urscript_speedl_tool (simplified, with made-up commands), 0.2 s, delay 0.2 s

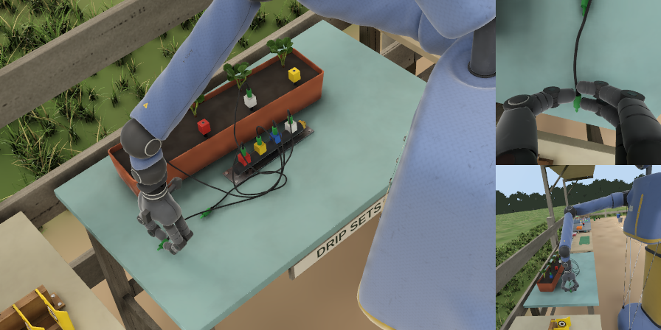R -357 1579 1217, -2 100 -2, 80 0 -59, 3, tips 0 -16 158, 15 6 160, -15 13 160. Base. Camera 1622, -7 73 67, 99 10 0

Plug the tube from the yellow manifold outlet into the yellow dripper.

speedl(in_tool([0.053, -0.014, -0.259, 0.02, 0.01, 1.43]), a=5)
rq_move(255)
set_thumb([0.000, 0.005, -0.002])
set_index([0.000, -0.007, -0.001])
set_middle([0.000, -0.006, 0.000])
set_base([0.000, 0.000, 0.00])
